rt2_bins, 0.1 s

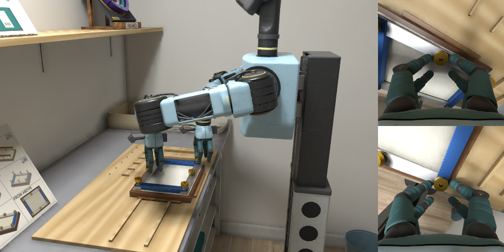R 273 -127 893, 0 0 -100, 38 -92 0, 31, tips 19 -23 131, 19 24 131, -19 23 131, -19 -23 131. L 434 -14 887, 0 0 -100, 46 -89 0, 31, tips 19 23 131, 19 -24 132, -19 -23 131, -19 24 131. Base. Camera 56 1143 1403, 20 -94 -29, -98 -21 0

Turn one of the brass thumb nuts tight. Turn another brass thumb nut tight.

0 131 126 128 129 128 173 185 128 128 128 128 128 128 128 128 128 128 128 128 131 127 128 128 128 172 183 128 128 128 128 128 128 128 128 128 128 128 128 128 128 128
